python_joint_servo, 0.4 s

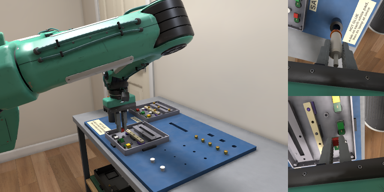R joints 105 16 -115 111 -83 67 -1, 471 -4 70, 0 -2 -100, -100 -3 0, 12. L joints 99 49 -90 115 97 -93 -14, 518 211 192, 0 0 -100, -98 -17 0, 23. Torso joints 578. Base. Camera 156 -785 438, 45 85 -28, 87 -48 -5
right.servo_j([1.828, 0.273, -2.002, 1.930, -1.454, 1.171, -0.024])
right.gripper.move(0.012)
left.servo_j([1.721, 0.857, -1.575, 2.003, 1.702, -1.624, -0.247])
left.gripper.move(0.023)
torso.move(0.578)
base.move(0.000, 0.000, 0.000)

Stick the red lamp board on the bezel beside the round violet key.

right.servo_j([1.803, 0.190, -2.004, 1.907, -1.471, 1.148, 0.041])
right.gripper.move(0.000)
left.servo_j([1.721, 0.857, -1.576, 2.002, 1.700, -1.624, -0.248])
left.gripper.move(0.000)
